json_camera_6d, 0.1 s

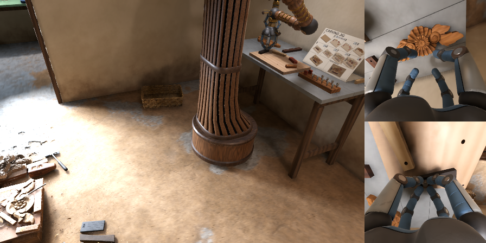R 753 -661 2211, -1 81 58, -92 -23 31, 20, tips 0 -20 178, 19 0 178, 0 20 178, -20 0 178. L 868 -909 2433, -1 81 58, -74 -40 54, 62, tips 0 41 179, 41 0 179, 0 -41 179, -41 0 178. Base. Camera 808, 1 -81 -58
{"right": {"position": [0.753, -0.661, 2.211], "rotation": [-0.385, 0.535, -0.752, -0.923, -0.234, 0.306], "gripper": 0.020, "thumb": [0.000, -0.020, 0.178], "index": [0.019, 0.000, 0.178], "middle": [0.000, 0.020, 0.178], "ring": [-0.020, 0.000, 0.178]}, "left": {"position": [0.868, -0.909, 2.433], "rotation": [-0.672, 0.428, -0.605, -0.741, -0.395, 0.543], "gripper": 0.062, "thumb": [0.000, 0.041, 0.179], "index": [0.041, 0.000, 0.179], "middle": [0.000, -0.041, 0.179], "ring": [-0.041, 0.000, 0.178]}, "base": [0.000, 0.000, 0.000]}

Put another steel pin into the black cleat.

{"right": {"position": [0.756, -0.670, 2.194], "rotation": [-0.386, 0.535, -0.752, -0.923, -0.235, 0.306], "gripper": 0.031, "thumb": [0.000, -0.026, 0.179], "index": [0.025, 0.000, 0.179], "middle": [0.000, 0.025, 0.179], "ring": [-0.026, -0.001, 0.179]}, "left": {"position": [0.868, -0.909, 2.433], "rotation": [-0.672, 0.428, -0.605, -0.741, -0.396, 0.543], "gripper": 0.062, "thumb": [0.000, 0.041, 0.179], "index": [0.041, 0.000, 0.179], "middle": [0.001, -0.041, 0.179], "ring": [-0.040, 0.000, 0.178]}, "base": [0.000, 0.000, 0.000]}
